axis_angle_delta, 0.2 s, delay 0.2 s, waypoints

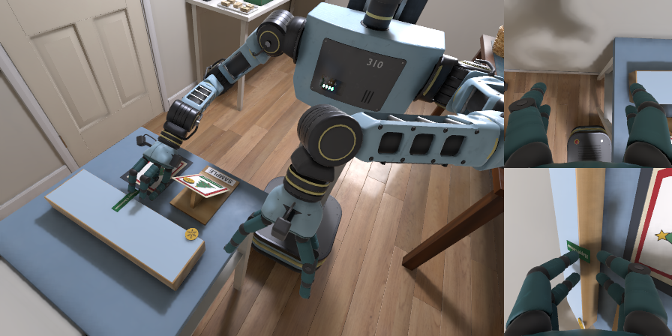R 544 -363 53, 82 -3 -57, -57 2 -82, 24, tips 19 -20 131, 19 20 131, -19 20 131, -19 -20 131. L 611 4 202, 45 -2 -89, -4 -100 0, 112, tips 19 66 131, 19 -66 131, -19 -66 131, -19 67 131. Base. Camera 784 18 605, -62 -24 -75, -45 89 9

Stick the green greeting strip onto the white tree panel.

right position: 0.7 0.0 -0.1; rotation: 0.95 -0.31 -0.07 0.4; gripper: 1.3; thumb: 0.0 0.5 0.0; index: 0.0 -0.5 0.0; middle: 0.0 -0.5 0.0; ring: 0.0 0.5 0.0
left position: 0.0 0.0 0.0; rotation: 0.34 0.28 -0.90 0.6; thumb: 0.0 0.1 0.0; ring: 0.0 0.0 0.0
base: 0.0 0.0 0.0
